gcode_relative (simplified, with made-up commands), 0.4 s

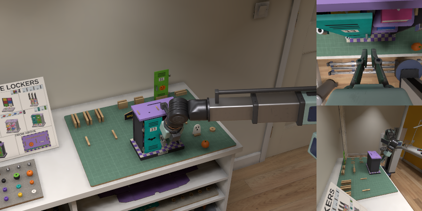R 456 631 109, 41 0 -91, 0 -100 0, 10. Base. Camera -616 1138 1095, 75 -33 -57, -39 -92 1

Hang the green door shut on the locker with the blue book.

G91 G1 X-4.5 Y-39.4 Z5.0
